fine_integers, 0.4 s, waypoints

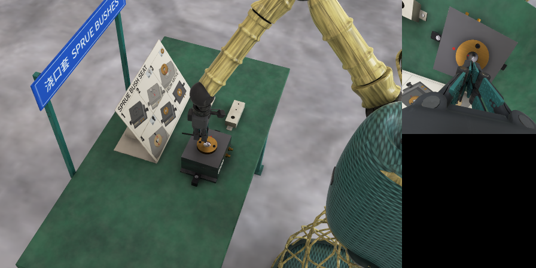R 687 -114 141, 0 -1 -100, -9 100 -1, 4. Camera 392 901 1477, 17 -60 -78, -95 -31 2
68701,-11389,14104,1371,-31381,120,408

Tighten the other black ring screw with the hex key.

66115,-9986,14244,15666,-27258,8,0
